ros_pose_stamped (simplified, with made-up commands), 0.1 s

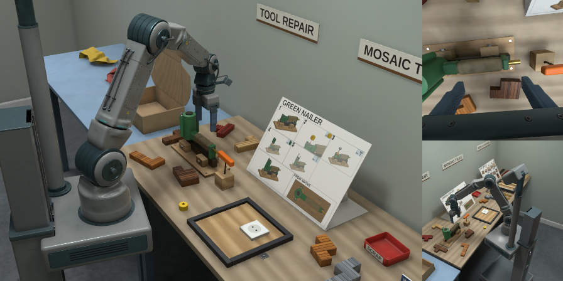R 458 299 184, 0 -1 -100, 23 -97 1, 91. Base. Camera -5 -1241 980, 26 84 -48, 95 -30 0
pose: {position: {x: 0.4584, y: 0.2986, z: 0.1844}, orientation: {x: 0.993, y: 0.116, z: -0.001, w: 0.005}}
gripper: {position: 0.0910}
base: {forward: 0.0000, left: 0.0000, turn_left: 0.000}

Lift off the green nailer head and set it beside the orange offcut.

pose: {position: {x: 0.4502, y: 0.3484, z: 0.1891}, orientation: {x: 0.993, y: 0.116, z: 0.000, w: 0.003}}
gripper: {position: 0.0890}
